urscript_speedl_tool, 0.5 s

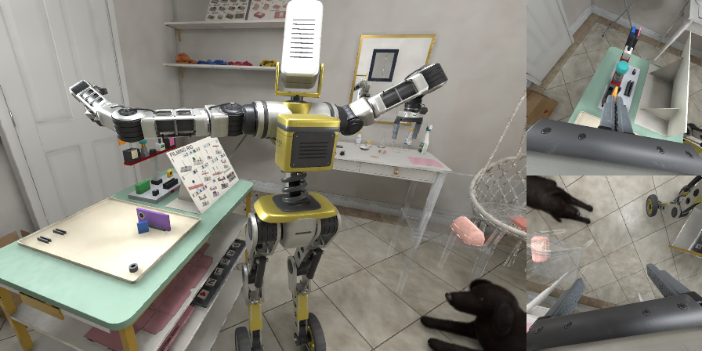R 709 222 1151, 0 100 0, -97 0 -25, 110. L -592 216 987, 8 75 66, 99 0 -11, 3. Base. Camera 560, 2 37 93, 100 -4 0

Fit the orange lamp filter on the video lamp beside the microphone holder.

speedl(in_tool([0.000, 0.000, 0.000, 0.00, 0.00, 0.00]), a=5) # right
rq_move(0) # right
speedl(in_tool([0.024, 0.024, 0.073, -0.18, 0.01, 0.23]), a=5) # left
rq_move(255) # left
set_base([0.000, 0.000, 0.000])
